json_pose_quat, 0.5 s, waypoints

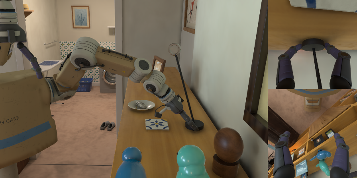R 285 8 1623, 0 0 -100, 0 100 0, 126, tips 0 -74 146, 0 74 147. L 515 571 1382, 41 53 -75, -79 61 0, 63, tips 0 42 146, 0 -37 146. Camera 980 -194 1797, -69 66 -30, 69 72 1
{"right": {"position": [0.285, 0.008, 1.623], "rotation": [0.001, 0.000, -1.000, 0.001], "gripper": 0.126, "thumb": [0.000, -0.074, 0.146], "index": [0.000, 0.074, 0.147]}, "left": {"position": [0.515, 0.571, 1.382], "rotation": [0.320, -0.414, 0.838, 0.157], "gripper": 0.063, "thumb": [0.000, 0.042, 0.146], "index": [0.000, -0.037, 0.146]}}

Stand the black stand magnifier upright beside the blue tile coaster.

{"right": {"rotation": [0.001, 0.000, -1.000, 0.000]}, "left": {"position": [0.519, 0.568, 1.383], "rotation": [0.291, -0.552, 0.753, 0.209], "gripper": 0.048, "thumb": [0.000, 0.012, 0.139], "index": [0.000, 0.007, 0.130]}}
